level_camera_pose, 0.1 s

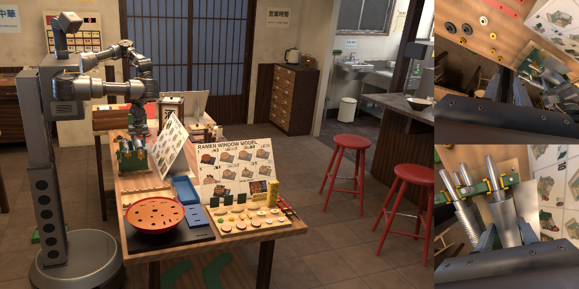R -424 805 1902, -1 100 1, 95 1 31, 49. L -473 658 2115, -27 94 -19, 57 0 -82, 30. Base. Camera 941, 2 38 93, 100 -4 0
R394701726499600501595501531049 L382665779473594481557500418030 B500500500

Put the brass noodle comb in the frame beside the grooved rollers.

R394697725 L383666781474595482561502421030
